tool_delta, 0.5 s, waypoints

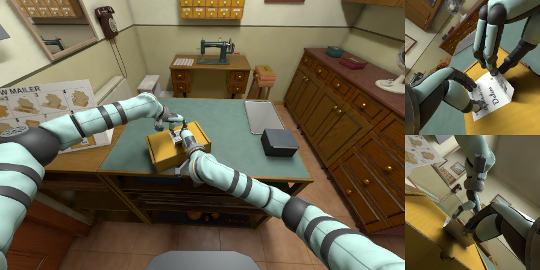R -76 431 407, -25 71 66, -25 -71 66, 3, tips 14 30 104, 18 44 105, 4 46 105. L -105 457 469, 0 100 0, -80 0 -60, 32, tips 13 -16 105, 18 -62 105, 3 -61 105. Base. Head 0 40. Camera 544, 0 71 70, 100 0 0

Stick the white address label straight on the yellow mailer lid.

R499496496510500500533t497480499i500517500m500516500 L499500508500500500498t499497499i500500500m500497501 B500500500 E501500
